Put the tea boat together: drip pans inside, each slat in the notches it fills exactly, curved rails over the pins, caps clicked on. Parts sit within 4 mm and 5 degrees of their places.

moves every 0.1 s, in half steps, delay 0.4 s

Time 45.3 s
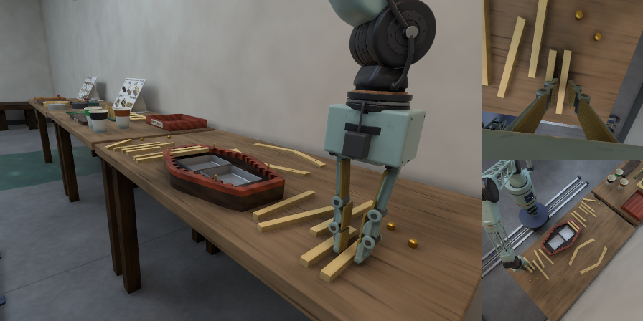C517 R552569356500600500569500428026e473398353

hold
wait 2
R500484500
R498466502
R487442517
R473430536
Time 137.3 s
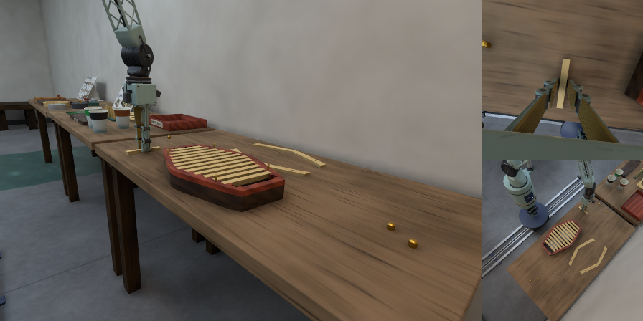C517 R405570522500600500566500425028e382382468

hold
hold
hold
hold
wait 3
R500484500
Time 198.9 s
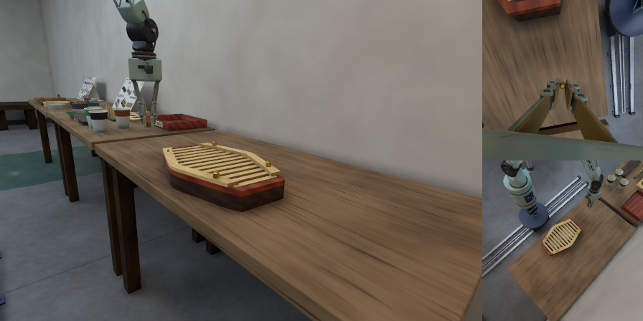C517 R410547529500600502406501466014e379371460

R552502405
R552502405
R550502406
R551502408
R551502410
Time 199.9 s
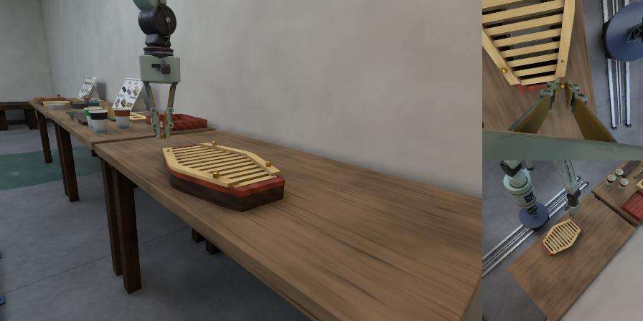C517 R437547478500600502406500466014e400359434

R503516494
R500510500
R500504502
hold
hold
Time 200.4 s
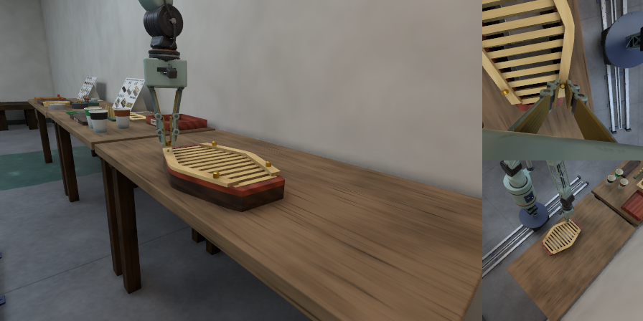C517 R444550467500600501406500466014e408359428

hold
R500506500
R500514500
R502518500
R500518498
R500516500
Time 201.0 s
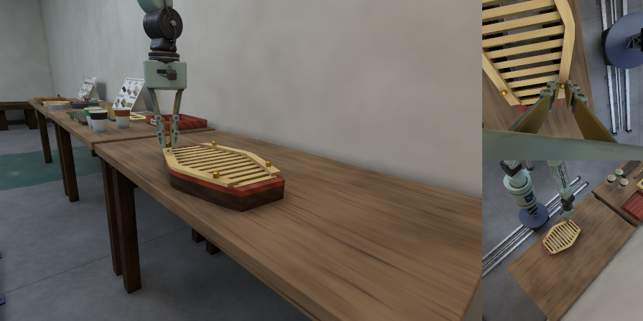C517 R444551467500600500406500466014e408360429

R500512500
hold
R500510500
hold
hold
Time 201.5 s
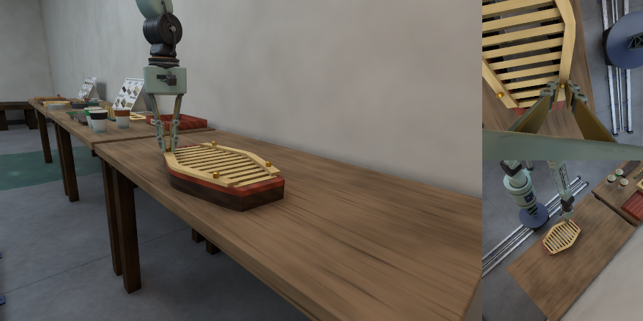C517 R444555467501600500406501466014e410363431

R500504500
R500498500
hold
hold
R500498500500500500514
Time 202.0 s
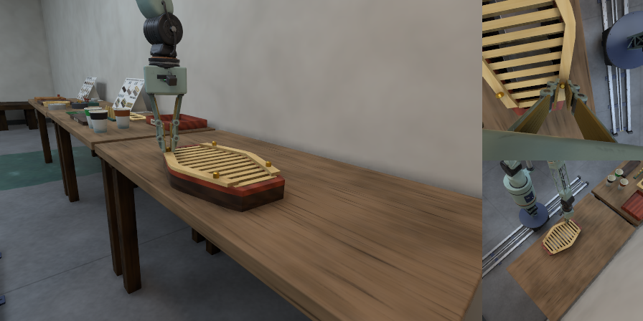C517 R444555467500600500406500466014e410363431

R502498500500500500511
hold
hold
hold
hold
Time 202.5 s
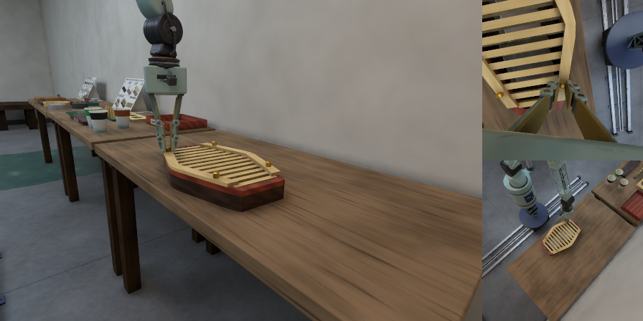C517 R444555467500600500406500466014e410363431

R500498500
hold
hold
hold
R500484500
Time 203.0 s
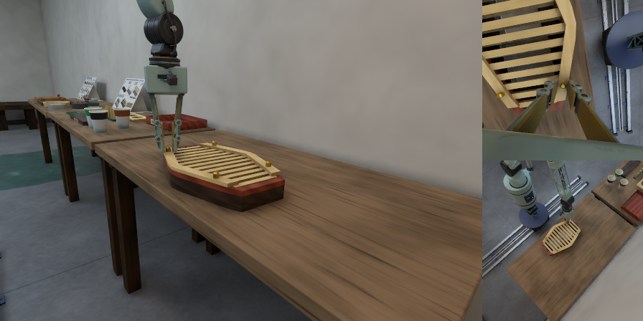C517 R444554467500600500406500466026e410363431

R500466500
R496436496
R491414493500500500534
R483408483
R478418476
R478436474
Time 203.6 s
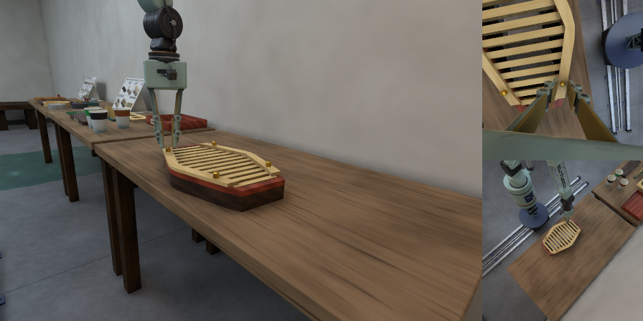C517 R444549467500600501406500466026e408360429

R480450476
R485470483
R489484491
R496494496
hold
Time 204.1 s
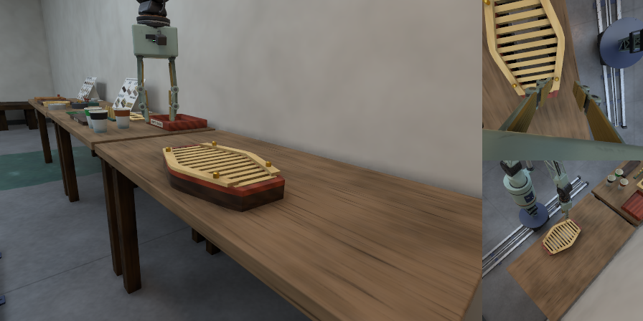C517 R439528462501600501406502466060e395345415

hold
hold
hold
hold
hold
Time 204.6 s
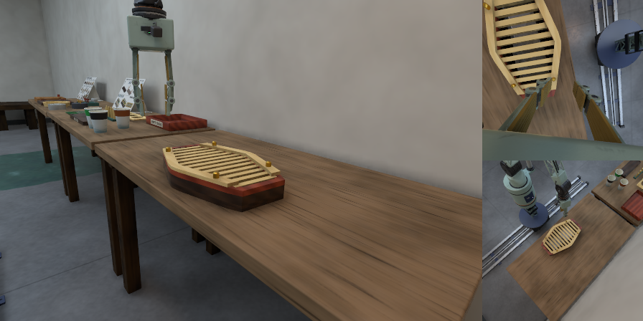C517 R437525460500600501406501466060e392342411

hold
hold
hold
hold
hold
